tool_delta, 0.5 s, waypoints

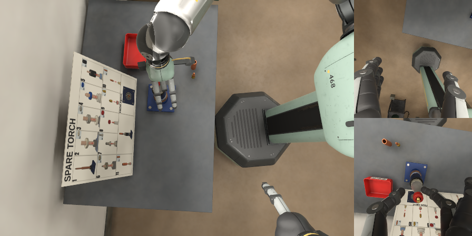R -48 644 224, 1 100 1, 16 0 -99, 33, tips 0 -26 146, 23 102 129, 0 25 147, -23 101 131. L 233 535 -178, 0 100 0, -9 0 100, 126, tips 0 76 145, 23 -74 147, 0 -74 147, -23 -74 147. Base. Camera 880, 0 99 14, 100 0 0

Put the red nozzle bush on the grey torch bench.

R475512497500500524491t500506500i500500500m500494500r500502498 L500500500 B500500500
